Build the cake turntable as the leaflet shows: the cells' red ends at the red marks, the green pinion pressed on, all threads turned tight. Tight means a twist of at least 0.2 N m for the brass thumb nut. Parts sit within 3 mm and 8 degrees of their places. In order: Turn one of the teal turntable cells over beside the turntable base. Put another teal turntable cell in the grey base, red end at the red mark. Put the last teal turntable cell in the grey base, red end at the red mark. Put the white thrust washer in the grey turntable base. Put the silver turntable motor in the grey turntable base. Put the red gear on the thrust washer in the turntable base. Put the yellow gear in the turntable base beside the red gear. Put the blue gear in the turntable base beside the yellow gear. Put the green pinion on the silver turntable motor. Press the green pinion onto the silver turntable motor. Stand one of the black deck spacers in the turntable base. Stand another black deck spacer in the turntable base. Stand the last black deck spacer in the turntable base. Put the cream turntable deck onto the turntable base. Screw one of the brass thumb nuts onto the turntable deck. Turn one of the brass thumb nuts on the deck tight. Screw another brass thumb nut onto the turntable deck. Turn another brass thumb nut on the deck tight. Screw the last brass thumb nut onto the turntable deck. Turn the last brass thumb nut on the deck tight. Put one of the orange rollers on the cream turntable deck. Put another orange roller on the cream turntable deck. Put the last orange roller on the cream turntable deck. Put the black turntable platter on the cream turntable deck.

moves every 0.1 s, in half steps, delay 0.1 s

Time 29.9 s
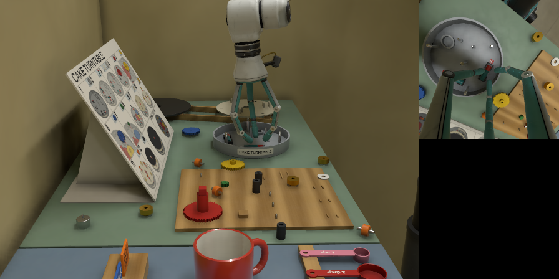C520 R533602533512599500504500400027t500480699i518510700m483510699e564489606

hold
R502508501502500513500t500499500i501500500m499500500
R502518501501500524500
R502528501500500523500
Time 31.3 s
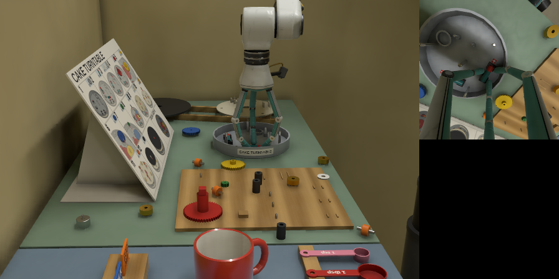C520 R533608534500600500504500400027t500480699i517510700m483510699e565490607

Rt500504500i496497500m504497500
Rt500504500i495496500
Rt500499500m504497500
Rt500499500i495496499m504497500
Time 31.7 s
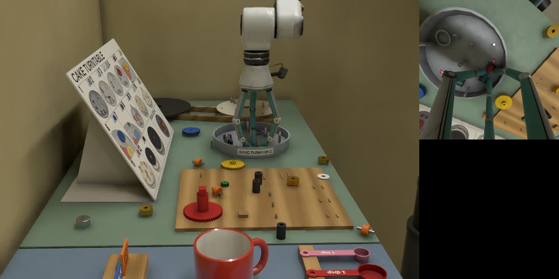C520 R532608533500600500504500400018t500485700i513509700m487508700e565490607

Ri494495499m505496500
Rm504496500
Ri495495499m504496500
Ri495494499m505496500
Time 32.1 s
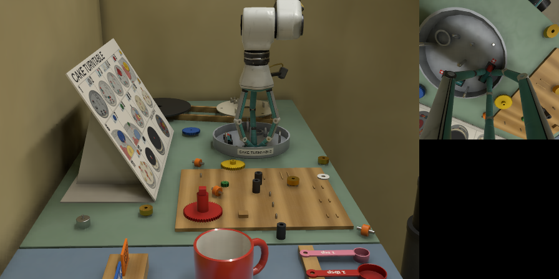C520 R533608533500600500504500400013t500483700i509508700m492506700e565490607

Ri497495500
R502498501t500503499i498496499m503496498
Rt500508498i493493496m509493495
Rt500512496i487490493m514490492
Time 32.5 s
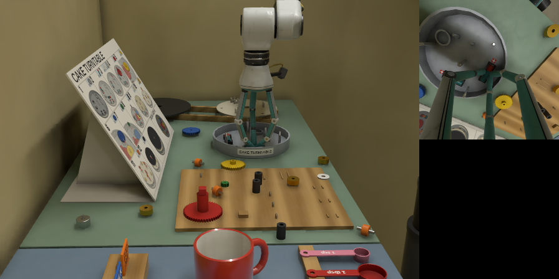C520 R532608533500600500504500400008t500484699i505506700m494505700e565490607

Rt500507497i492492495m510493495
Rt500506498i493494496m508494496
Rt500504499
Ri493494497
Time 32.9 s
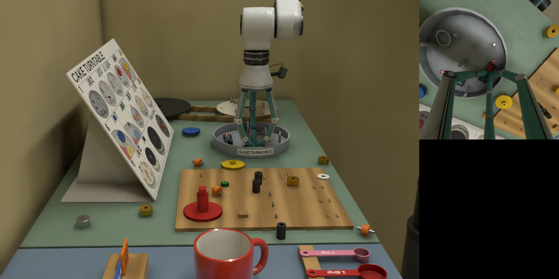C520 R532608534500600500504500400005t500487698i504505699m495504699e565490608

hold
R501498498
R501496498
R499494497
R497496498
R497498498
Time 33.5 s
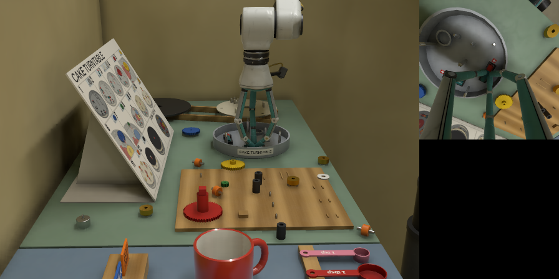C520 R532607533500600500504500400004t500487698i504504699m495504699e565490607

Rt500504499
R500504500
hold
hold
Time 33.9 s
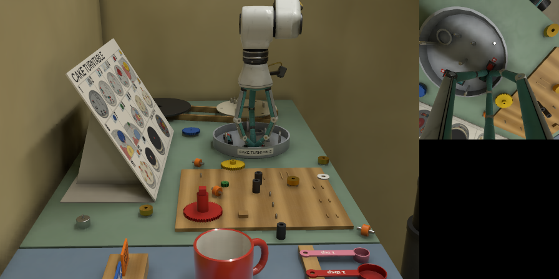C520 R532607533500600500504500400002t500489698i505503699m496503699e565490607

R500506500e499500497
R501508498t500500501i497498498m502498498
Rt500495501i506503500m494503500
R501506498t500492502i511506501m488506501
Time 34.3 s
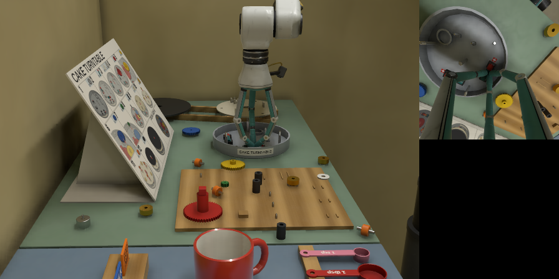C520 R532607533500600500504500400003t500488698i505504699m496504698e565490607

R501494498t500491502i511506501m488506501
R502480497t500494501i509505501m488506502
R502466497t500498500i510504502m488506503
R502462497t500501500i503501501m497501501
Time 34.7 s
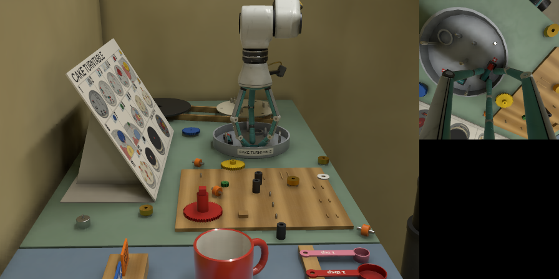C520 R532607534500600500504500400025t500479700i515509699m484509699e565489607

R501470498m501499500
Rt500501500
hold
R502498497
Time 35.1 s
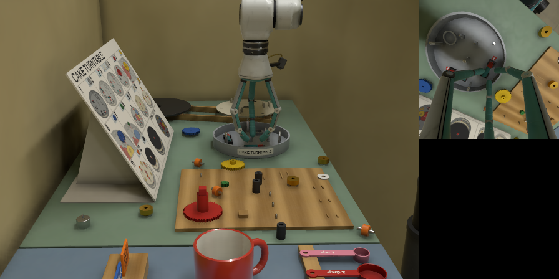C520 R532602534500600500504500400028t500480700i518510700m482510700e565487608

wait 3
R511490486t500498500i501501500m499501500
R525484471t500492500i506504500m494504500
R550484442t500488500i509505500m490506500e493486465
R571490419t500491500
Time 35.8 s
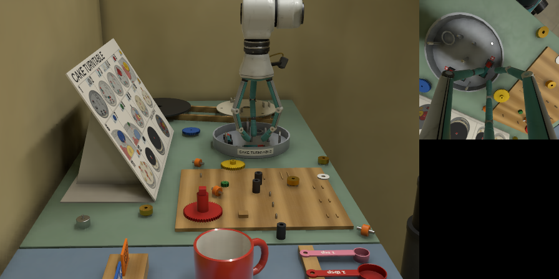C520 R533601532500600500504500400033t500477700i520511700m481511700e565486607

R587496401
R591498394
R592498392e489500415
R594498393e491504412
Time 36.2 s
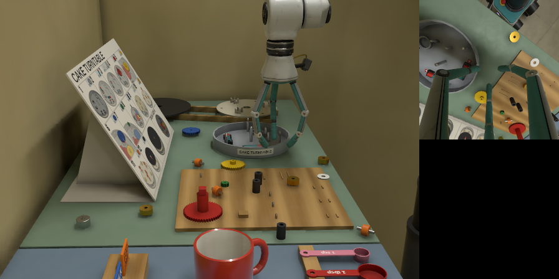C520 R546600517500600500504500400050t500468700i527515700m472516700e563485597

R593498395e495502410
R587500401500500500500e497510414
R568514424
R544528452
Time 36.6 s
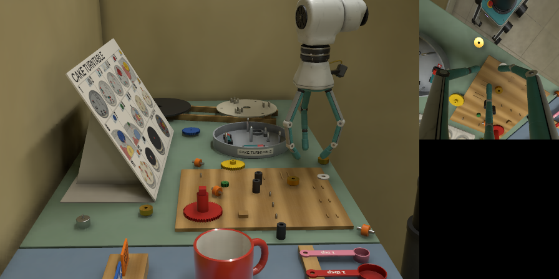C520 R561600499500600500504500400050t500468700i527515700m472516700e562485581

R521526478
R507516493
hold
hold
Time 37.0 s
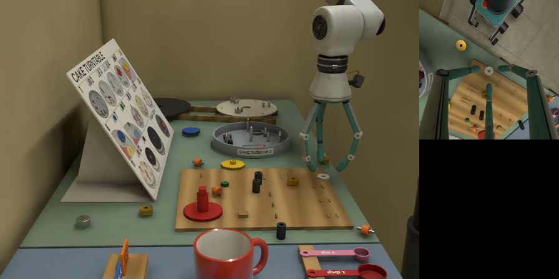C520 R566604493500600500504500400050t500468700i527515700m472516700e562488574

hold
R501510498t500503500i496498500m503498500
R503520499t500506500i494497500m505497500
R503528499
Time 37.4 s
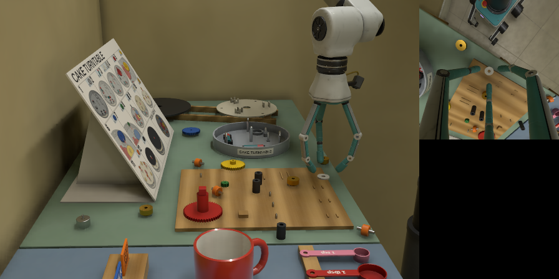C520 R566605493500600500504500400047t500470700i525514700m474515700e561489575

R501528498t500506500i494497500m505497500
R501520498t500506500i494497500m505497500
Rt500506500i494497500m505497500
Rt500506500i494496500m505497500
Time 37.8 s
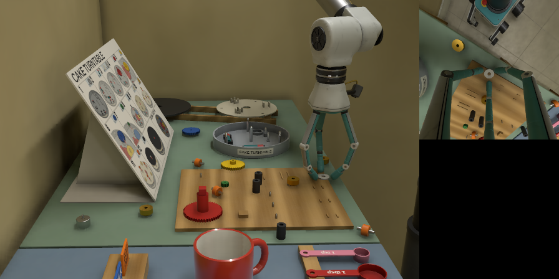C520 R566609493500600500504500400030t500478700i517510700m480511700e561492574

Rt500506500i494496500m505497500
Rt500506500i494496500m505497500
Rt500506500i494497499m505497500
Rt500502499i496498498m502499499
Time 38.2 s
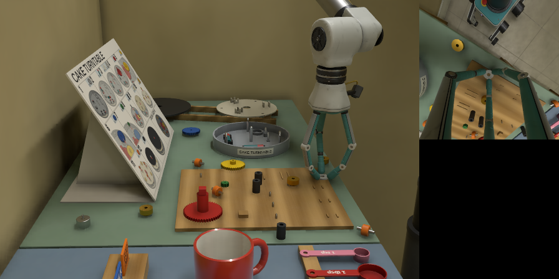C520 R566609493500600500504500400018t500485700i511507701m485509700e561492574

Rt500506497i492495496m507496497
Rt500509497i489493496m511494496
Rt500508498i489493496m511494497
Rt500509497i487493495m512493496
Rt500510497i486492495m513492496
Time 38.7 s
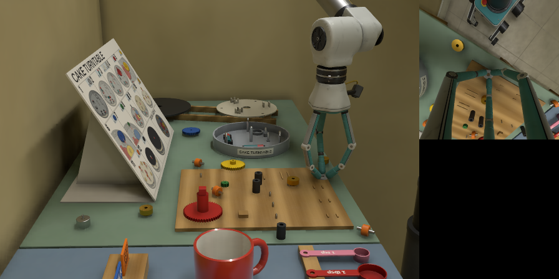C520 R566609493500600500504500400012t500488699i509505699m487508699e561492574

R501492498t500511496i485491494m514492494
R501478498
R495454509
R483430527e504450540
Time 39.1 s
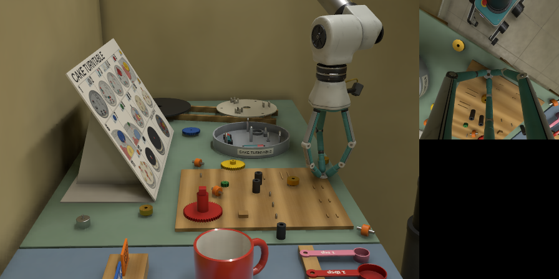C520 R566607493500600500504500400012t500488699i509505699m487508699e561492574

R468424556e506442567
R451440583e508448590
R439464603500500500500
R432482613
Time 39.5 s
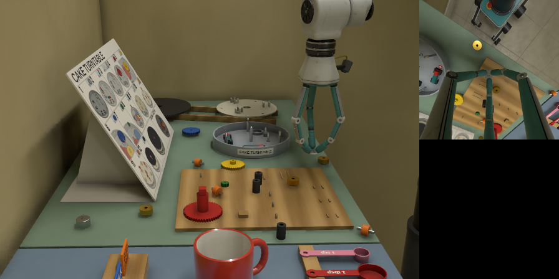C520 R560596503500600500504500400012t500488699i509505699m487508699e562483584

R431494615
R433498616
R431498615e524492595
R431498615
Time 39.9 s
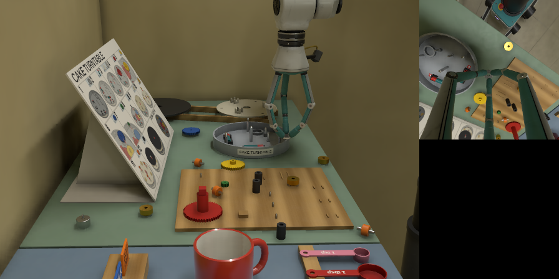C520 R548595523500600499504499400012t500488699i509505699m487508699e565481602

R432498613
R435498610
R443504596
R460516569
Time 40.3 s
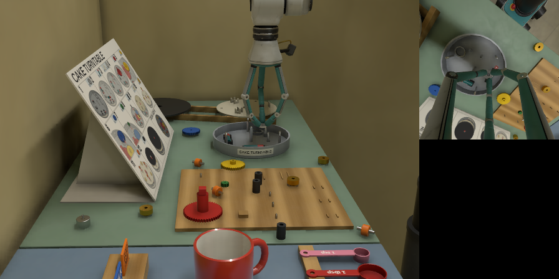C520 R537595543500600499504499400012t500488699i509505699m487508699e569481617

R477520537
R491514515
hold
R501500498
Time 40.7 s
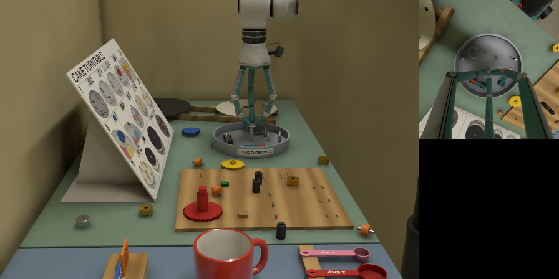C520 R532598550500600500504500400012t500488699i509505699m487508699e571483622

hold
hold
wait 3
R500498496
hold
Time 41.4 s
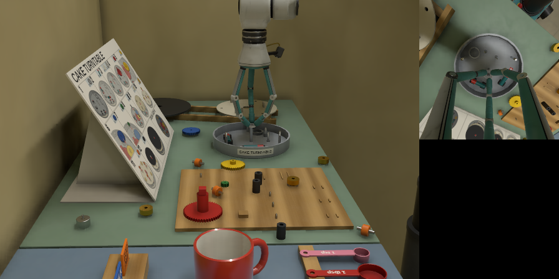C520 R532598550500600500504500400012t500488699i509505699m487508699e571483622

hold
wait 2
R503502499e500500500
R503508499
R503512499
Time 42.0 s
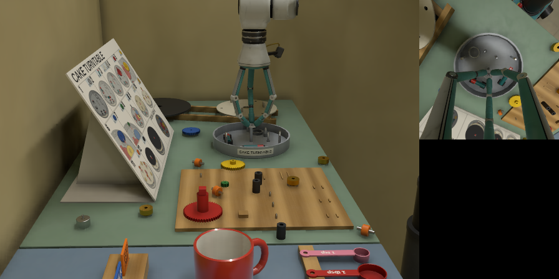C520 R532598550500600500504500400012t500488699i509505699m487508699e571483622

R503512499
R501508498
hold
hold
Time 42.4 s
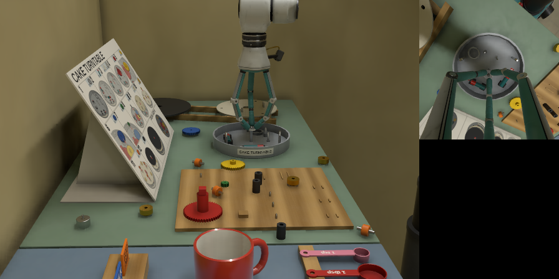C520 R532600550500600500504500400012t500488699i509505699m487508699e571484622

hold
R503514499
R503528499
R504540498
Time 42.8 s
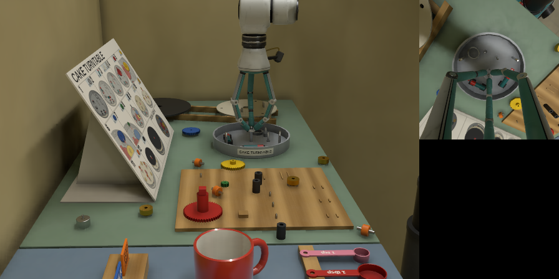C520 R532602550500600500504500400012t500488699i509505700m487508699e571484622

R501538498
R502526497
Re498506496
R501502498
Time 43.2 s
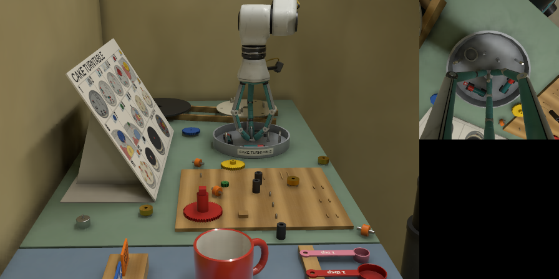C520 R532608550500600500504500400012t500488699i509505700m487508699e570489621

hold
hold
R501500498t500510497i485491494m514491495
R501502498t500505498i491495496m509494497
Rt500496500i503501499m500499499
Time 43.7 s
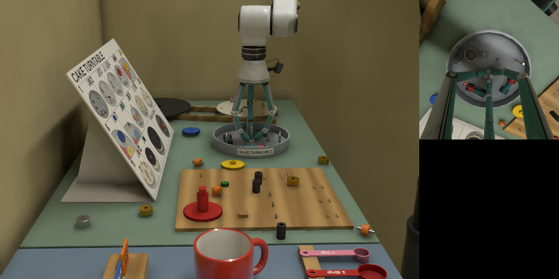C520 R532608550500600500504500400012t500488699i509505700m487508699e569489620

R502498497t500489501i510506500m494503500
R503480499t500488501i512507500m492504500
R504460498i509505501m493504501
R501444498t500498500i503502500
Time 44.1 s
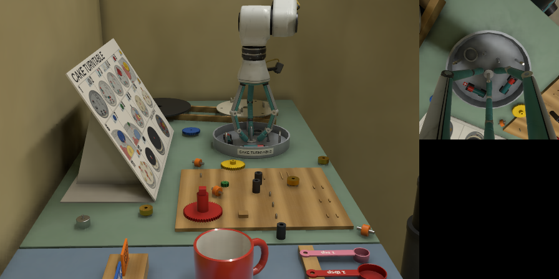C520 R532607550500600500504500400032t500477699i519511699m481511699e569489620

R502442497
R501458498
R501476498
hold
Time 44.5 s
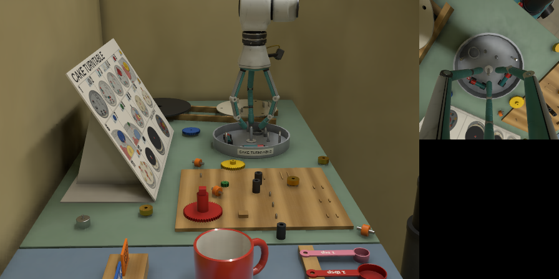C520 R532599550500600500504500400035t500476699i520512699m479512700e571484622

hold
hold
hold
R504486498e503486502
R504474498
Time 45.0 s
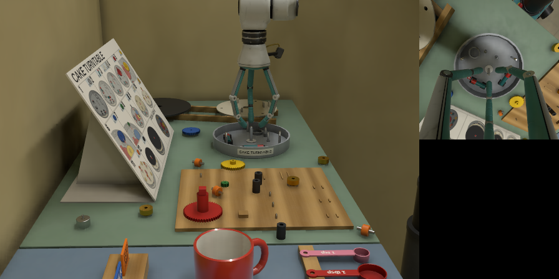C520 R532599550500600500504500400035t500476699i520512699m479512700e571483622

R502462497
R502464497
R501474498
hold
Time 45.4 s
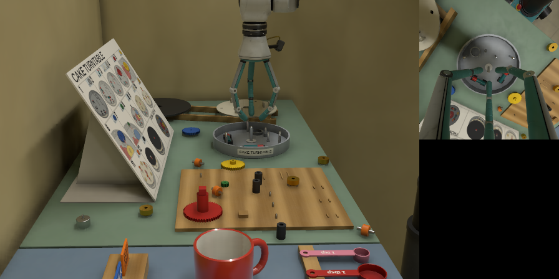C520 R532593550500600500504500400035t500476699i520512699m479512700e572480622

hold
hold
B500501501
B502503506
B507506517
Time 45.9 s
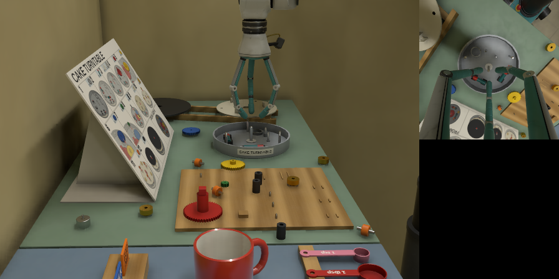C520 R532592550500600500504500400035t500476699i520512699m479512700e572479623

B512509530
B516513543
B520517554
B524520564
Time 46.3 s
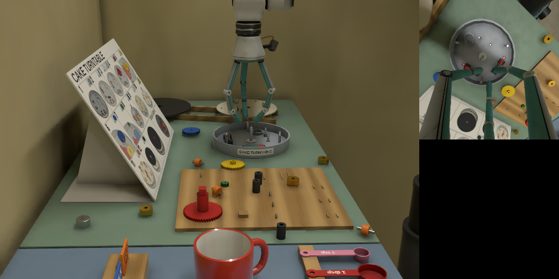C520 R527592538500600500512500401035t500476699i520512699m479512700e561479612

B527523571
B528525577
B529526580
R504496498 B530526582
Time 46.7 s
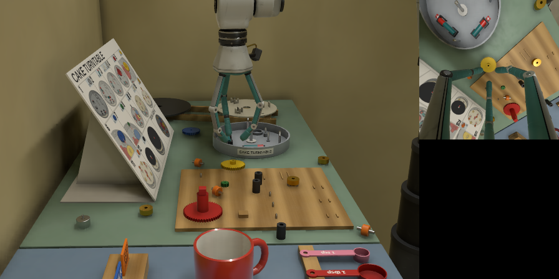C520 R517592509500600500528500404035t500476699i520512699m479512700e535479584

B530525581
B528524577
B526523571
B524520564
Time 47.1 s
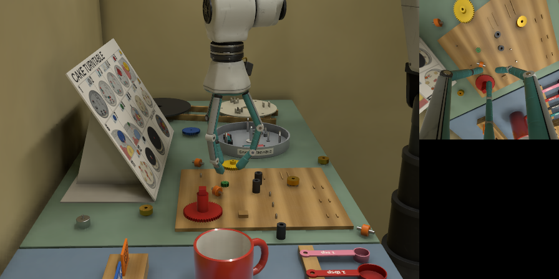C520 R513592464500600500552500414035t500476699i520512699m479512700e513479546

B521517555
B516514544
B512510532
B507505519
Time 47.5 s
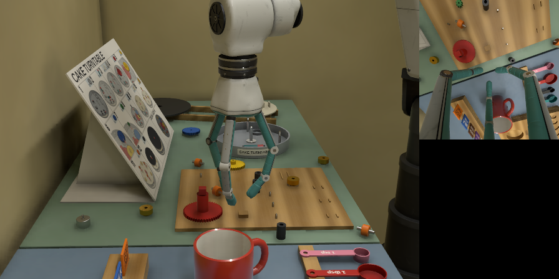C520 R516592435500600500565500424035t500476699i520512699m479512700e503479517

hold
hold
hold
hold
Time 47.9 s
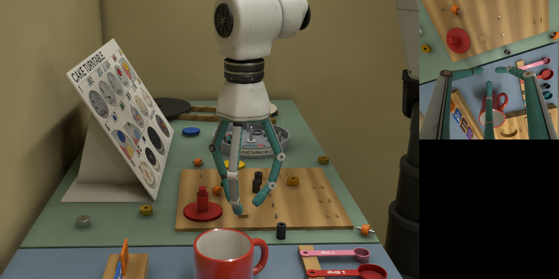C520 R518592430500600500567500426035t500476699i520512699m479512700e501479511

hold
hold
hold
hold
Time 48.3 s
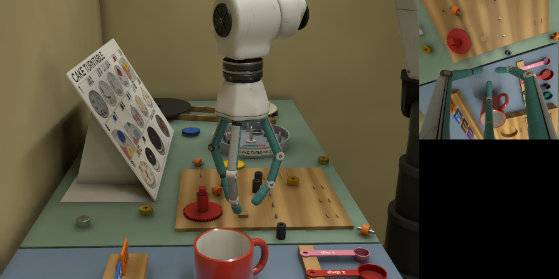C520 R517592430500600500567500426035t500476699i520512699m479512700e501479511

hold
R486490503t500498500i502501500m498501500
R466484510500502500500t500492500i507504500m494504500
R427484519500508500500t500492500i507504500m493504500
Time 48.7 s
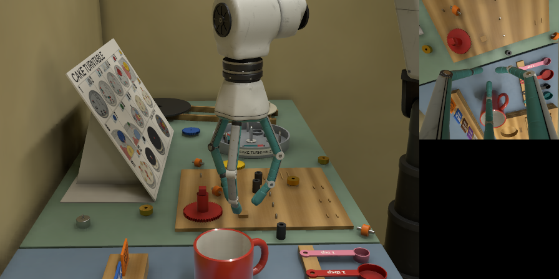C520 R516592430500600500567500426037t500475699i521513699m478513700e501479511

R397490526500514500500
R374496533500522500500e490508543
R366498535500528500500
R366496535499530502500
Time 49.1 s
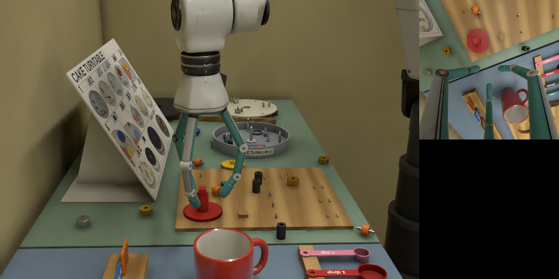C520 R499591435501600500561500420051t500468699i528516699m472516700e500480518

R366496535501532503500
R365498536501530503500
R363498535502530501500e496522507
R364498534500528500500e496526495
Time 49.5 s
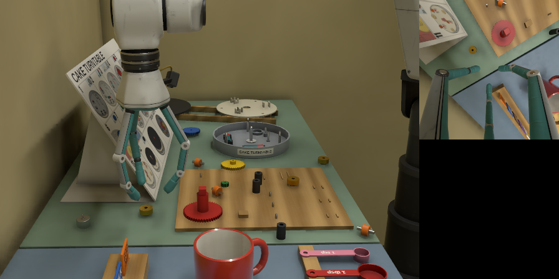C520 R475590441500600500545500411051t500468699i528516699m472516700e498482523

R367502533499526502500e496532488
R379524529501518503500e498548477
R397550526501510503500e498558468
R433566517
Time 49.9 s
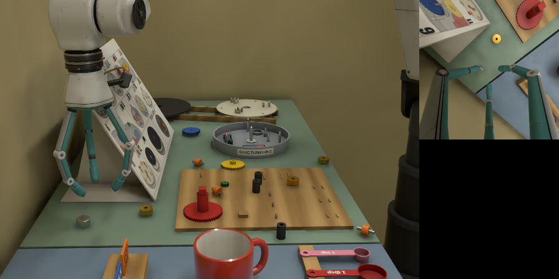C520 R453593446501600500532500405051t500468699i528516699m472516700e498487522

R464564508
R491540504
hold
R503502499
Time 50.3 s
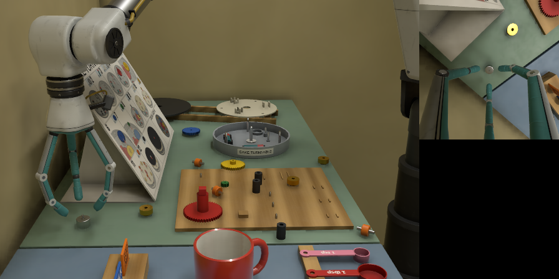C520 R446603448500600500532500405051t500468699i528516699m472516700e498496517

hold
hold
hold
R506512501t500505500i496497500m504497500
R508528502
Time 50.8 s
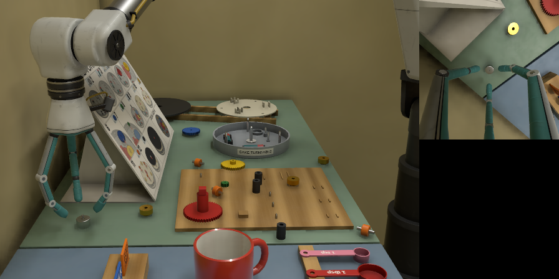C520 R446603448500600500532500405051t500468699i528516699m472516700e498496517

R508540502t500505500i496497500m505497500
R504538500t500505500i496498500m505498500
R503526499t500505500i496498500m505498500
Rt500505500i496498500m504498500
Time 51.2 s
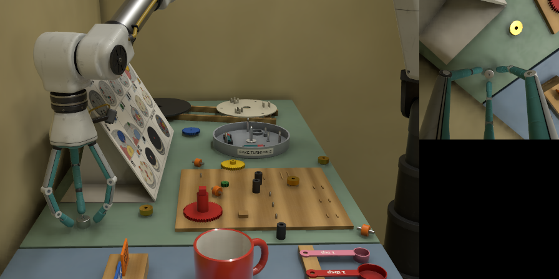C520 R446609448500600500532500405037t500476699i522512699m479512700e498500517

Rt500505500i496498500m504497500
Rt500505500i496498500m504497500
Rt500505500i496498500m504497500
Rt500505500i496498500m504498500
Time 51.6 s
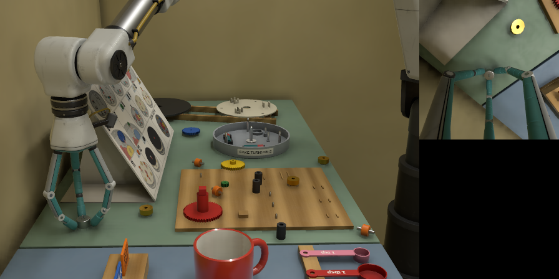C520 R446611448500600500532500405024t500482699i517510699m484509700e498501516

Rt500501500i496498500m505498500
Rt500503499i496498499m504498499
Rt500507497i491495496m509495496
Rt500511496i487492494m514492494
Ri486492494
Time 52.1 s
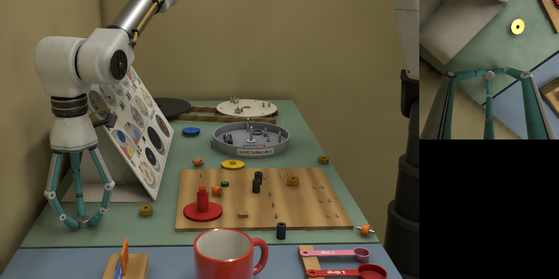C520 R446611448500600500532500405020t500485699i515509699m486508699e498501516

Ri487492495
R504496500
hold
R503496502
hold
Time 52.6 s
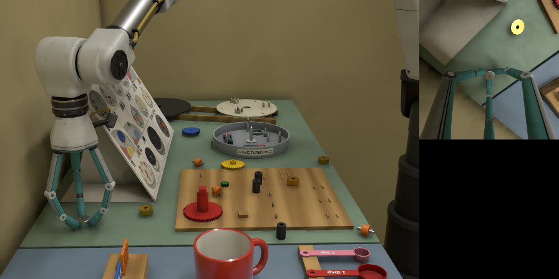C520 R446611448500600500532500405020t500485699i515509699m486508699e498501517

hold
hold
R506476499e499490494
R510456499e500470504
R533432497
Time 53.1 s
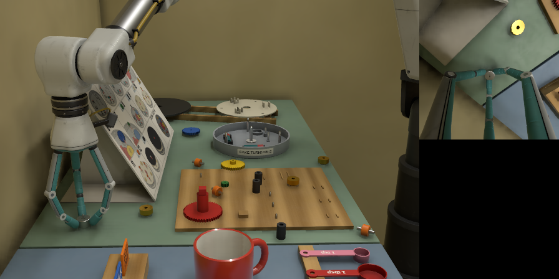C520 R446610449500600500532500405020t500485699i515509699m486508699e498500517

R558428494
R571442492
R566464492
R545486495
